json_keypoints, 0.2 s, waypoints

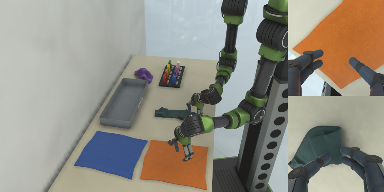R 318 -79 54, 16 -25 -96, -53 79 -30, 19, tips 0 -19 145, 12 18 146, -12 18 146. L 474 303 117, 0 0 -100, 41 -91 0, 52, tips 0 35 145, 12 -34 147, -12 -34 147. Base. Camera 718 1218 1080, -7 -83 -55, -99 11 -4
{"right": {"points": [298.4, -49.9, 168.3, 328.6, -95.1, 59.6, 307.7, -63.9, 47.9], "thumb": [0.0, -18.7, 145.1], "index": [11.5, 17.5, 146.4], "middle": [-11.5, 18.0, 146.4]}, "left": {"points": [473.7, 303.2, 237.0, 488.4, 270.4, 117.1, 458.9, 335.7, 117.0], "thumb": [0.0, 34.9, 145.4], "index": [11.5, -33.5, 146.7], "middle": [-11.5, -34.3, 146.6]}, "base": [0.0, 0.0, 0.000]}

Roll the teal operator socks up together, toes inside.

{"right": {"points": [318.1, -76.2, 184.4, 338.6, -105.0, 68.0, 316.2, -72.8, 62.8], "thumb": [0.0, -18.6, 145.1], "index": [11.5, 18.2, 146.4], "middle": [-11.5, 18.4, 146.5]}, "left": {"points": [473.8, 303.1, 237.1, 488.4, 270.4, 117.1, 459.0, 335.7, 117.0], "thumb": [0.0, 35.5, 145.3], "index": [11.5, -34.4, 146.5], "middle": [-11.5, -33.3, 146.6]}}
